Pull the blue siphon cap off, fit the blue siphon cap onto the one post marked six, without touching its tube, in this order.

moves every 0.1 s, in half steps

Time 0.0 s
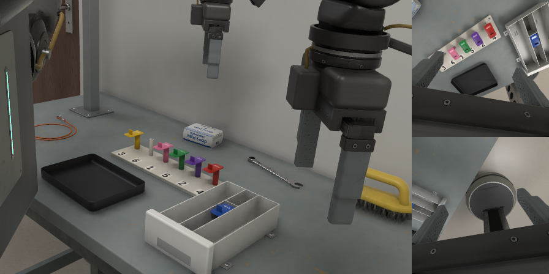C521 R531554352500600500508500400110e510473293 L502553473500600500508500400110e440474478

L500500500500500500460
L502504495499502498460
L503512485498506496460e498500501
L506528468499516494460e496500500
L509548445497526490460e499510507
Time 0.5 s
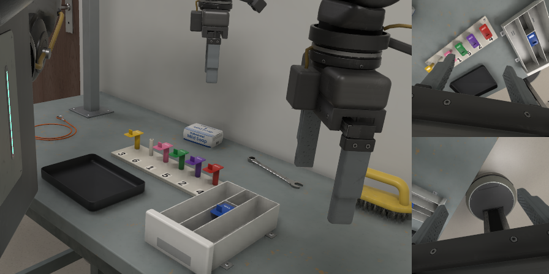C521 R531554353500600500508500400110e510473293 L503557469502600499501499400070e440474478

L514566425496534484460
L518578409492540481460
L518584402491544480500
L520588397491546480500
L520588397493546479500
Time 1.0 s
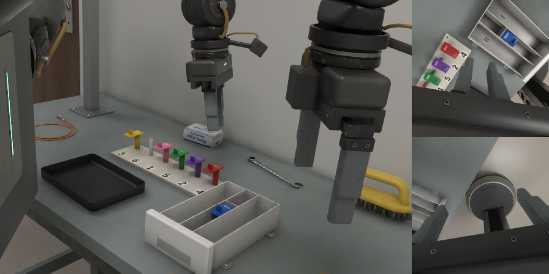C521 R530554353500600500508500400110e510473293 L507577447516598491466497406023e446482483

L519588395492546477500
L517580403493544479500
L515572413492540481500
L513554434494530485500
L508536455494520489500
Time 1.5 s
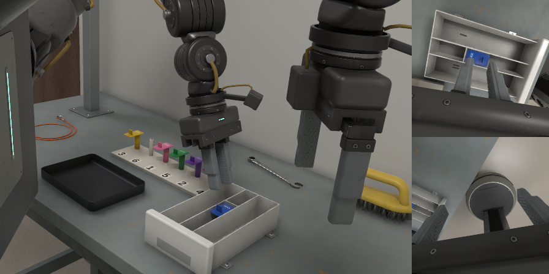C521 R531554353500600500508500400110e510473293 L511595426525595480438500421023e465491482

L503518476497512495500
L499508489
L501502497
hold
hold
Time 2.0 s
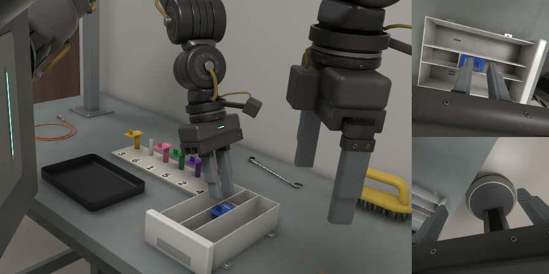C521 R531554352500600500508500400110e510473293 L511596424526594478435500424023e468493482

L501510502
L500522504
L499532503
L499534503
L501526502
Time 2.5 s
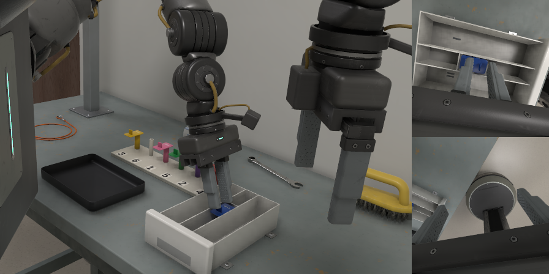C521 R531554353500600500508500400110e510473293 L511602425526594478435500424023e470497483

L500516500
hold
hold
hold
L500500500499500498477
hold
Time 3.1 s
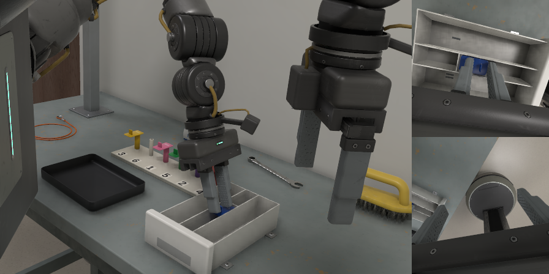C521 R531554352500600500508500400110e510473293 L512604425526594478435500424023e471499483

hold
hold
hold
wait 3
L501494502
L501486502
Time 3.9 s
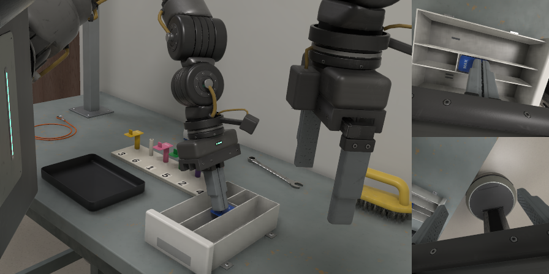C521 R531554352500600500508500400110e510474293 L511604425526594477435500424001e470499484

L500470500502500499500
L500452500
L500436500
L500428500
L496434505
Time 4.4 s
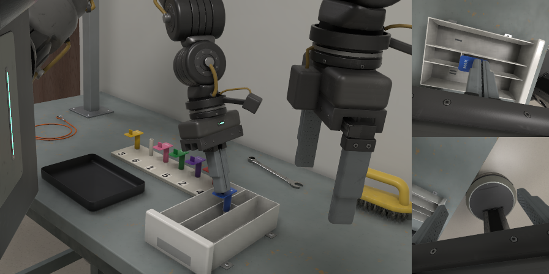C521 R531554353500600500508500400110e510473293 L511593425526594477435500424001e465492483

L493448513
L484466529
L473478548e428524538
L460490571e403554556
L452496584e385578561
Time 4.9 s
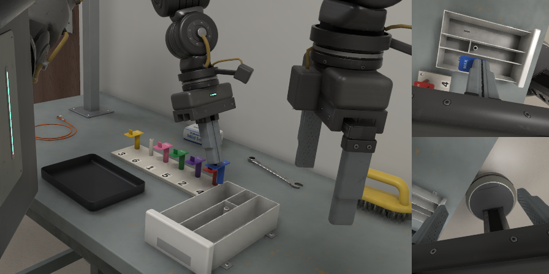C521 R531554352500600500508500400110e510473293 L506584434527594478435500424001e448493489

L458502570e408574544
L471502547e438560528
L481500533e461554521
L484500529e466558518
L481500533e466564518
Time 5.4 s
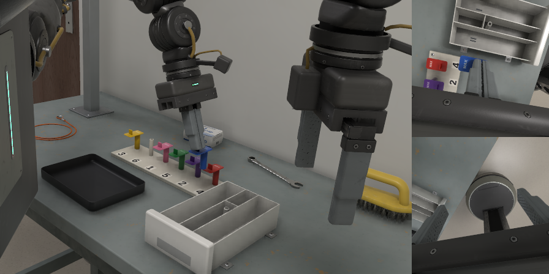C521 R531554352500600500508500400110e510473293 L499584446527594477435500424001e431510498

L479502534
L481500533e474566511
L482500530e474536502
L481500533
L477500537
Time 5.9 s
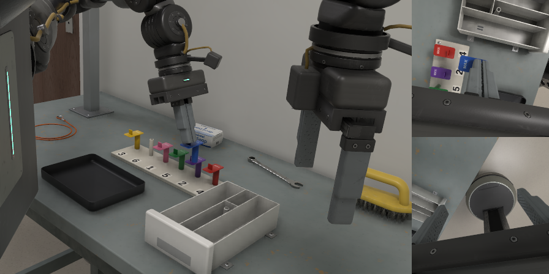C521 R531554353500600500508500400110e510473293 L495585454527594477435500424001e423521500

L475500538e447432481
L477498537e453438480
L478500536
L472500549
L456500575
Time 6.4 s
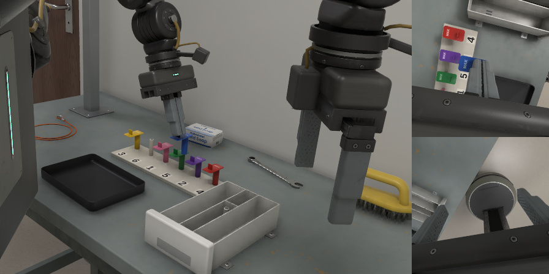C521 R531554352500600500508500400110e510473293 L489585463526594477435500424001e411508495

L441498602
L433498612
L434500607
L445504593
L455510578
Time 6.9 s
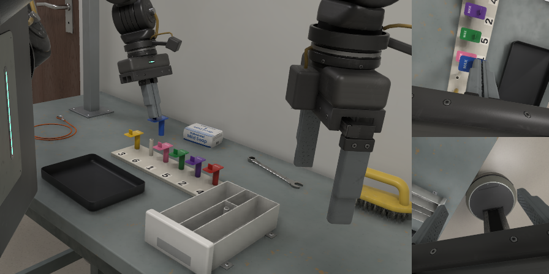C521 R530554353500600500508500400110e510473293 L474585488527594477435500424001e397499488

L468516555
L478518536
L489516517
L497510506
L500504500
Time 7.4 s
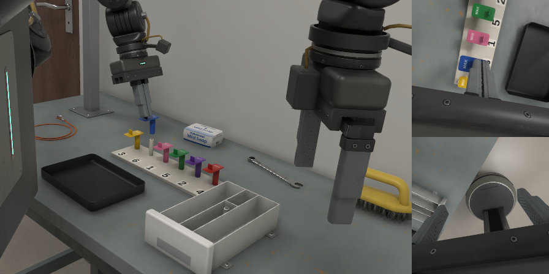C521 R531554353500600500508500400110e510473293 L469588497527594477435500424001e396499488

hold
hold
hold
L500502500499498503500
L499506498
L501510497
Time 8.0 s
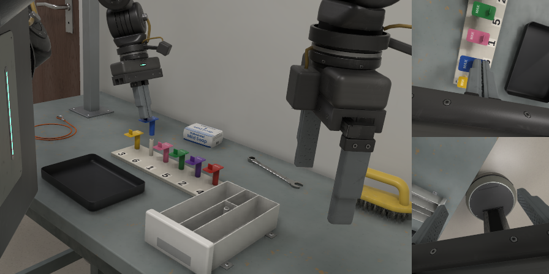C521 R531554353500600500508500400110e510473293 L469589496526594477436499423001e397499488

L501512497
L500512500
L500512500
L500512500
L500512500
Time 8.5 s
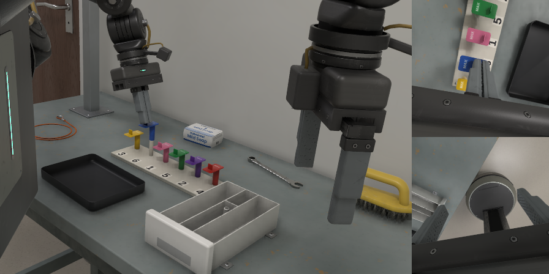C521 R531554353500600500508500400110e510473293 L469593496526594477436499423001e397501489

L500510500
L500510500
L500512500
L500512500
L500512500
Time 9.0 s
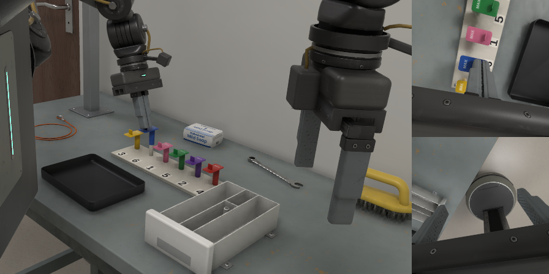C521 R531554352500600500508500400110e510473293 L469595496526594477436499423001e398502490

L499512498
L500512500
R500500500 L500514500
L500516500
L500514500
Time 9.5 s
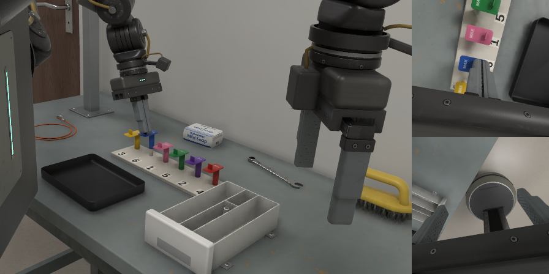C521 R530554352500600500508500400110e510473293 L469598496526594477436499423001e398503490

L500514500
L500518500
L500522500
L500526500
L500530500
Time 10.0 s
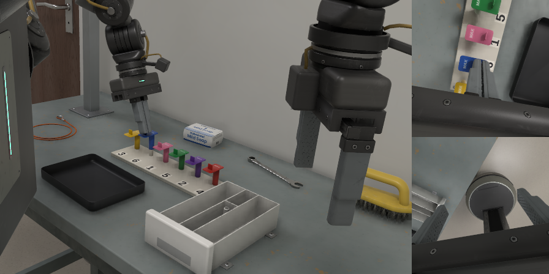C521 R530554352500600501508501400110e510473293 L469598496527594478436500423001e398504490

L502504504500500500500
L501498502499500503500
hold
L500494500502500499500
hold
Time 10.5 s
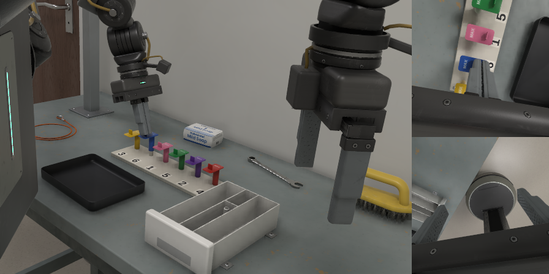C521 R531554352500600500508500400110e510473293 L469599496526594477436499423001e399504491

hold
hold
L499500498501500502500
L499504498
L499510498
L499514498
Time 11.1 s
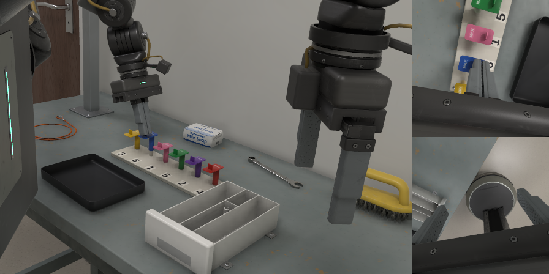C521 R530554352500600500508500400110e510473293 L469599496526594477436499423001e399504491

L499516498
L500518500
L499520498
L499520498
L499518498
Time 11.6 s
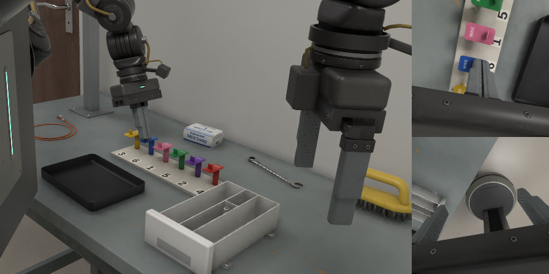C521 R530554352500600500508500400110e510473293 L469602496526594478436499423001e400505491

L499518498
hold
hold
hold
L499506498499502503512
L499498498499502503517
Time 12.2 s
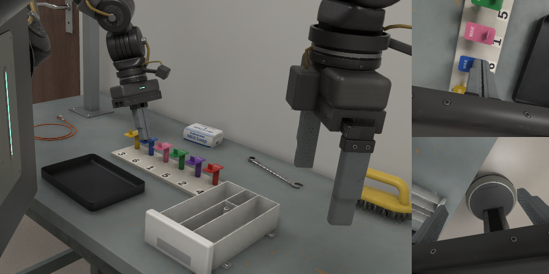C521 R530554352500600500508500400110e510473293 L469602496526594477436499424001e400505491

L499496498
hold
hold
L500496500
L500486500
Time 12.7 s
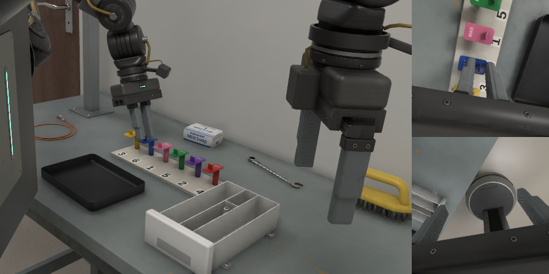C521 R530554352500600500508500400110e510473293 L469601496525594477435499424018e400505491

L498468501500500500522
L493442504
L487424509
L482416517
L479422520
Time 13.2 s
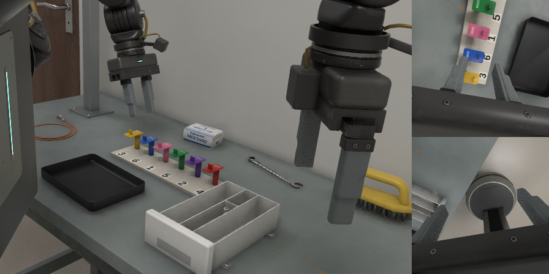C521 R530554352500600500508500400110e510473293 L466586499525594478435499424040e396498487

L483442518
L486462512
L494480506
hold
hold
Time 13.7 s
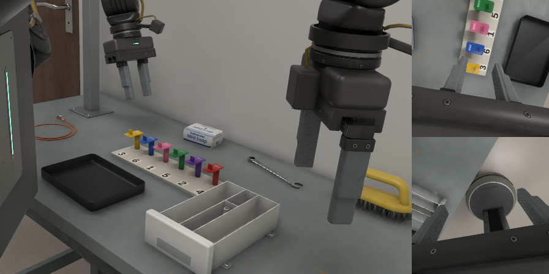C521 R530554352500600500508500400110e510473293 L464579501525594477435499424040e394493484

hold
hold
hold
hold
hold
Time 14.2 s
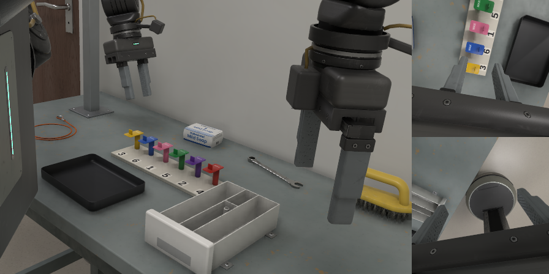C521 R530554352500600500508500400110e510473293 L464579501525594477435499424040e394493484

hold
hold
hold
hold
hold
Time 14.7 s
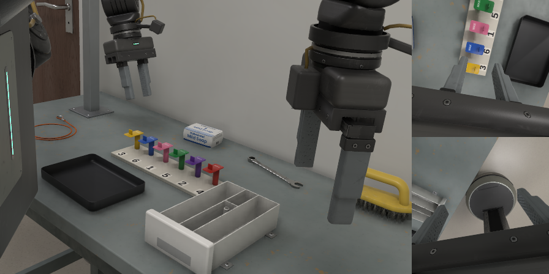C521 R531554352500600500508500400110e510473293 L464579501525594477435499424040e394493484

done
